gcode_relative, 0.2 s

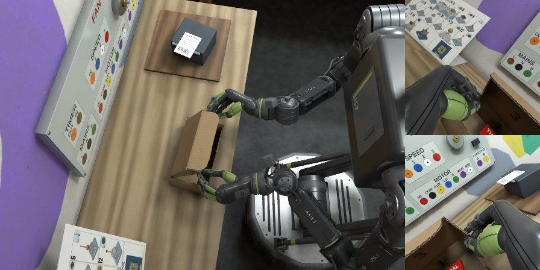R 447 -112 901, 83 42 -37, 48 -87 10, 2, tips 15 38 124, 23 55 127, 4 54 125, -12 49 120, -28 49 109. L 462 78 904, 77 -54 -35, -60 -80 -9, 1, tips 15 -40 124, 21 -56 125, 4 -57 125, -12 -59 121, -28 -54 110. Base. Camera 461 416 1973, 1 -39 -92, -100 -3 1

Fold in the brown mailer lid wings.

T1 G91 G1 X0.5 Y0.1 Z2.9 A0.0 B0.0 C0.0 S8.7
T1 M100 (thumb) 0.2 -3.7 -0.6
T1 M100 (index) 0.7 5.5 0.3
T1 M100 (middle) 0.0 3.6 -0.7
T1 M100 (ring) 0.0 4.9 0.0
T1 M100 (little) -0.1 4.4 0.0
T2 G91 G1 X-0.1 Y0.4 Z2.0 A0.0 B0.0 C0.0 S30.2
T2 M100 (thumb) -0.1 10.5 -0.6
T2 M100 (index) 0.1 -9.6 -0.2
T2 M100 (middle) 0.0 -7.3 0.0
T2 M100 (ring) 0.0 -7.8 -0.7
T2 M100 (little) 2.1 -8.9 -0.3
